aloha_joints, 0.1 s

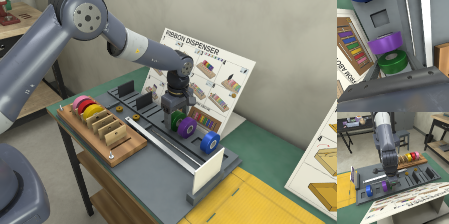R joints 7 61 60 0 59 83, 633 -73 55, 0 0 -100, -100 0 0, 73. Torso joints 539. Base. Camera 121 -549 637, 55 56 -61, 72 -70 1
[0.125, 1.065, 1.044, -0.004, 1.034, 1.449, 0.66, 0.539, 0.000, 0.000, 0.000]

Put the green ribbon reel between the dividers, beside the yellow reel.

[0.126, 1.045, 1.044, -0.004, 1.053, 1.448, 0.58, 0.539, 0.000, 0.000, 0.000]
